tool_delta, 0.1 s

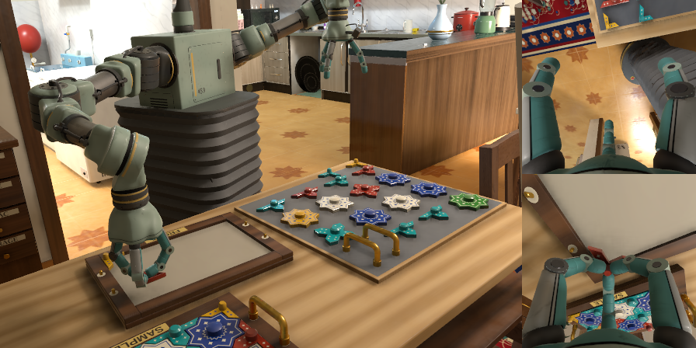R -235 452 720, 0 100 1, 93 0 -37, 9, tips 0 -14 132, 9 5 131, -11 6 131. L 227 207 1468, 0 100 0, -53 0 -85, 142, tips 0 82 147, 71 -41 147, -71 -41 147. Base. Camera 507, -2 34 94, 100 6 0

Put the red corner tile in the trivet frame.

R476496515500499507491t500506497i494495495m505495496 L500500500
